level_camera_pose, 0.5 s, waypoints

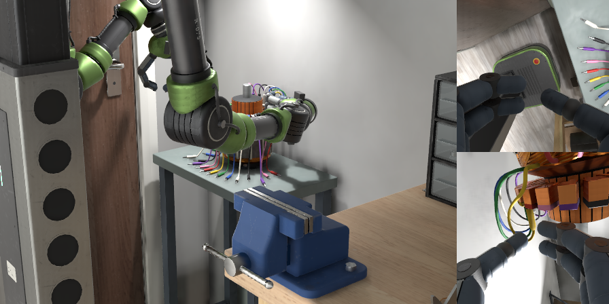R 122 490 1882, -35 -1 94, -93 -11 -35, 10, tips 0 -14 146, 12 13 146, -12 13 147. L -179 463 1876, -19 98 -4, 97 19 13, 13, tips 0 16 130, 12 -14 131, -12 -14 131. Base. Camera 672, 0 32 95, 100 1 0
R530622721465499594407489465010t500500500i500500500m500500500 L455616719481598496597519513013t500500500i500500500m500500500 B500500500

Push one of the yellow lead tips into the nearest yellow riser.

R531614724474495596404505474000t500508500i500491500m500491500
